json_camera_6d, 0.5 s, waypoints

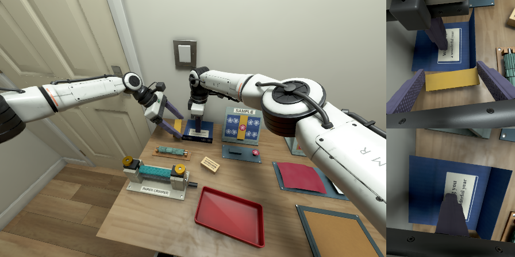R 25 6 631, 0 72 69, -17 68 -71, 0. L -62 -12 592, 58 54 60, -1 75 -67, 103. Base. Head 1 44. Camera 454, 0 -72 -69
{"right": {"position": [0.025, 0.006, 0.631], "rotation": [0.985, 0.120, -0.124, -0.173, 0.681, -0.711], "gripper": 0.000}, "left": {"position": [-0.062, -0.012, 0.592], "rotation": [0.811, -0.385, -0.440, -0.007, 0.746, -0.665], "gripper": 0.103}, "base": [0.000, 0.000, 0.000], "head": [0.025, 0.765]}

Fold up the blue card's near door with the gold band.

{"right": {"position": [0.025, 0.009, 0.633], "rotation": [0.985, 0.119, -0.124, -0.171, 0.680, -0.713], "gripper": 0.000}, "left": {"position": [-0.056, -0.039, 0.614], "rotation": [0.790, -0.314, -0.526, 0.019, 0.871, -0.491], "gripper": 0.098}, "base": [0.000, 0.000, 0.000], "head": [0.023, 0.765]}
